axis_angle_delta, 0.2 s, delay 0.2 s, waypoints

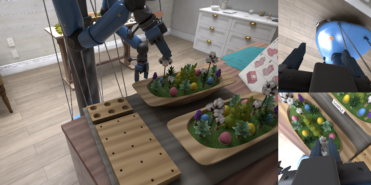R 516 -76 1054, 48 31 -82, 53 -85 0, 21. L 198 220 682, 0 0 -100, 0 -100 0, 94. Base. Camera 825 -700 1339, -47 68 -57, 81 59 2

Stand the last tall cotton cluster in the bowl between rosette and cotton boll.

right position: 0.1 0.1 -1.8; rotation: -0.44 -0.02 -0.90 0.6; gripper: 1.9
left position: 0.0 0.0 0.0; rotation: 0.02 -1.00 0.00 0.6
base: 0.0 0.0 0.0
